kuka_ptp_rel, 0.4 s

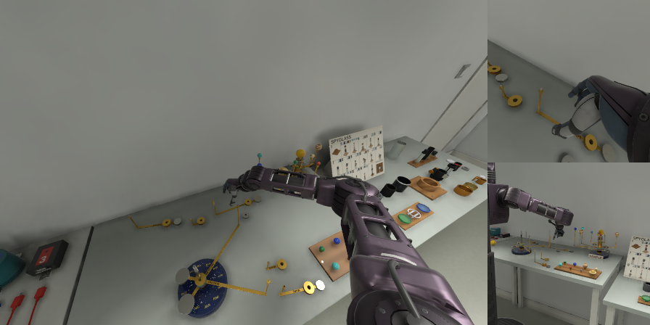R joints 61 50 -79 93 57 -40 53, 562 -141 99, -3 36 -93, 100 8 0, 40, tips 13 3 104, 13 75 105, 5 37 62, -8 34 56, -18 33 50. Torso joints 703. Base. Camera 130 -35 636, 72 -29 -63, -38 -93 0

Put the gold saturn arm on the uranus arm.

PTP_REL {A1 -4.19, A2 4.82, A3 2.53, A4 0.13, A5 -10.36, A6 -0.64, A7 16.09}
